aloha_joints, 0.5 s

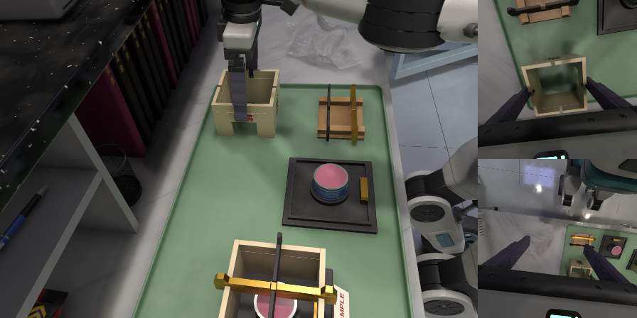R joints 147 47 -109 115 -46 98 -116, 318 -194 327, 0 0 -100, 0 100 0, 128. L joints 93 -7 -101 42 97 -82 50, 584 -24 72, 6 0 -100, -2 100 0, 128. Torso joints 281. Base. Camera 430 560 529, 21 -65 -73, -97 -20 -11
[1.615, -0.117, -1.757, 0.737, 1.699, -1.439, 0.865, 1.00, 2.571, 0.818, -1.896, 2.002, -0.795, 1.702, -2.019, 1.00, 0.281, 0.000, 0.000, 0.000]

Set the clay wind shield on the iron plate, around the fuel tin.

[1.614, -0.116, -1.758, 0.738, 1.699, -1.438, 0.866, 0.86, 2.571, 0.817, -1.896, 2.002, -0.795, 1.702, -2.019, 1.00, 0.281, 0.000, 0.000, 0.000]
